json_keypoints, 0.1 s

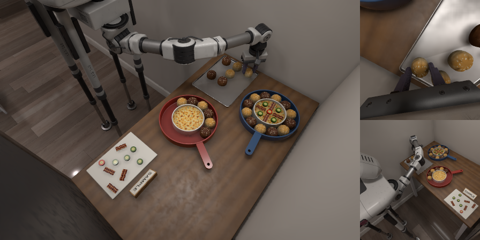R 764 396 36, 1 1 -100, -68 -74 -2, 44. Camera 1032 -456 830, -36 40 -84, 75 66 0
{"arm": {"points": [762.8, 395.2, 156.4, 785.8, 419.7, 36.9, 742.6, 372.9, 36.0]}}

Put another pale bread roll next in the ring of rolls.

{"arm": {"points": [762.7, 395.1, 169.9, 785.5, 419.4, 50.4, 743.0, 373.2, 49.5]}}
